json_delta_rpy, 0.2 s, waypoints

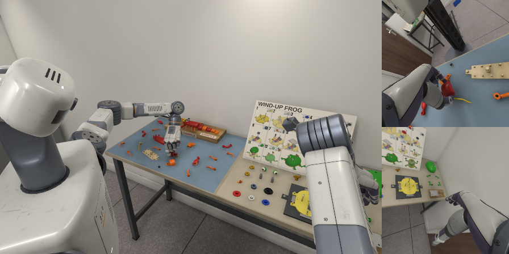R 633 -129 289, 0 0 -100, 100 0 0, 96, tips 15 -12 123, 21 106 124, 4 106 125, -13 107 122, -28 104 102. L 379 538 41, 4 -1 -100, 50 87 1, 23, tips 15 -20 125, 15 -72 126, 6 -45 64, -10 -42 57, -22 -41 52. Base. Camera 228 -386 685, 24 85 -48, 96 -29 -3

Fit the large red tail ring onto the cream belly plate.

{"right": {"position": {"x": -0.1, "y": 0.0, "z": 0.1}}, "left": {"position": {"x": -40.1, "y": 3.6, "z": -3.1}, "rotation": {"roll": 0.1, "pitch": 0.0, "yaw": -19.5}, "grip": 0.08, "thumb": {"thumb_x": 0.9, "thumb_y": -7.3, "thumb_z": -1.3}, "index": {"index_x": 1.8, "index_y": 7.2, "index_z": -1.5}, "middle": {"middle_x": 0.0, "middle_y": -0.1, "middle_z": 0.0}, "ring": {"ring_x": -0.1, "ring_y": 0.6, "ring_z": 0.4}, "little": {"little_x": 0.3, "little_y": 0.0, "little_z": 0.0}}, "base": {"forward": -0.1, "left": -0.1, "turn_left": 0.0}}
